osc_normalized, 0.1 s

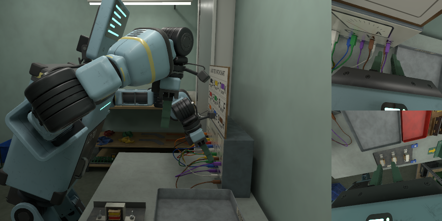R 396 -344 350, -12 1 -99, -1 -100 0, 25. L 564 -92 154, 50 -3 -87, -2 -100 2, 25. Base. Camera 399 -988 508, 0 98 -19, 100 0 0

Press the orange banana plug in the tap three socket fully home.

[0.000, 0.000, 0.000, 0.000, 0.000, 0.000, 0.55, -0.104, 0.002, 0.091, 0.000, 0.000, 0.000, 0.52, 0.000, 0.000, 0.000]
